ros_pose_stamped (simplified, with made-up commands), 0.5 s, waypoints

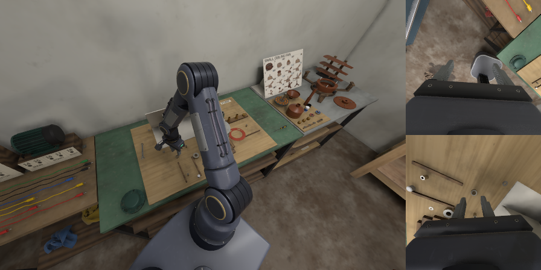R 444 -276 75, 0 0 -100, 99 17 0, 34. L 436 400 324, 0 -1 -100, 26 -96 1, 92. Base. Head -46 52. Camera 25 -55 793, 43 -45 -78, -72 -69 0
right_pose: {position: {x: 0.4437, y: -0.2756, z: 0.0751}, orientation: {x: 0.643, y: 0.766, z: -0.001, w: 0.001}}
right_gripper: {position: 0.0344}
left_pose: {position: {x: 0.4357, y: 0.4000, z: 0.3242}, orientation: {x: 0.991, y: 0.133, z: -0.003, w: 0.004}}
left_gripper: {position: 0.0921}
base: {forward: 0.0000, left: 0.0000, turn_left: 0.000}
head: {pan: -0.808, tilt: 0.901}

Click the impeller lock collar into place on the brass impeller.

right_pose: {position: {x: 0.4438, y: -0.2738, z: 0.0257}, orientation: {x: 0.643, y: 0.765, z: -0.001, w: 0.001}}
left_pose: {position: {x: 0.4360, y: 0.3998, z: 0.3242}, orientation: {x: 0.991, y: 0.133, z: -0.003, w: 0.004}}
base: {forward: 0.0001, left: 0.0001, turn_left: 0.000}
